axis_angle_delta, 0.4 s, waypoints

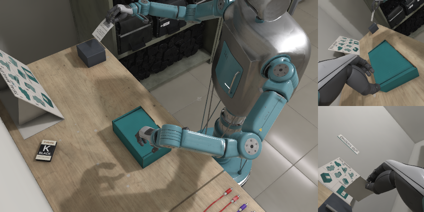R 588 -469 190, 83 31 -47, 44 16 88, 0, tips 15 42 124, 21 53 125, 4 54 125. L 575 275 142, 0 -1 -100, -51 86 -1, 36, tips 15 -21 124, 21 -72 125, 4 -72 126. Base. Camera 764 886 1169, -21 -60 -77, -96 27 5

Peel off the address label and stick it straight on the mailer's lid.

right position: -0.1 3.4 -0.1; rotation: 0.28 -0.95 0.16 0.2; gripper: 0.0; thumb: 0.1 1.0 -0.4; index: -0.1 -0.8 -0.3; middle: 0.0 -0.4 -0.2
left position: 0.0 0.0 0.0; gripper: 3.6; thumb: 0.0 0.0 0.0; index: 0.0 0.0 0.0; middle: 0.0 0.0 -0.1
base: 0.0 0.0 0.0
